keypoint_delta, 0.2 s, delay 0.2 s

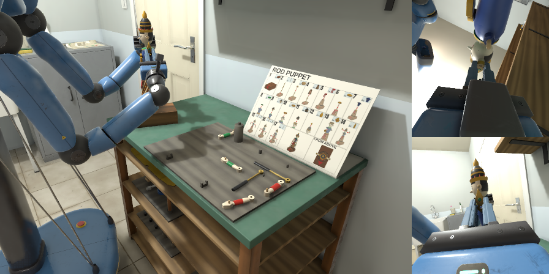R -216 200 1106, -25 -47 85, 96 0 28, 16. L -253 145 1233, 24 -47 -85, 96 0 28, 16. Base. Camera 520, 0 45 89, 100 0 0

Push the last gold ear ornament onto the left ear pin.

R499463508514501504483501495 L500500500485501496515501505 B500500500
